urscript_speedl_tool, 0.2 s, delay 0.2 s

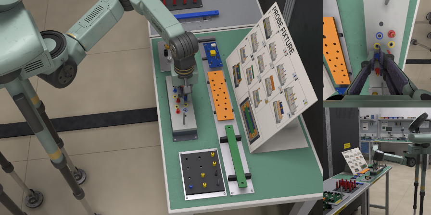R 18 1051 811, 1 100 0, -100 1 -9, 9. Camera 1918, -5 81 59, 100 6 0

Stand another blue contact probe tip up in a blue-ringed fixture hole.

speedl(in_tool([-0.001, 0.000, -0.002, 0.02, -0.01, 0.02]), a=5)
rq_move(205)
